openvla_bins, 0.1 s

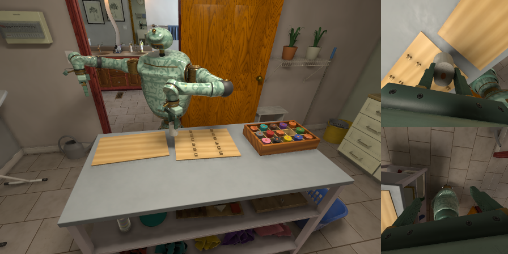R -717 -245 1223, -2 84 54, -49 -48 73, 110. L -94 -11 976, -2 85 53, -64 -42 65, 40. Base. Camera 1492, 2 -85 -53

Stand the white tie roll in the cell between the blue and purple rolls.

128 128 128 128 128 128 255 143 133 120 127 133 132 91 128 128 128
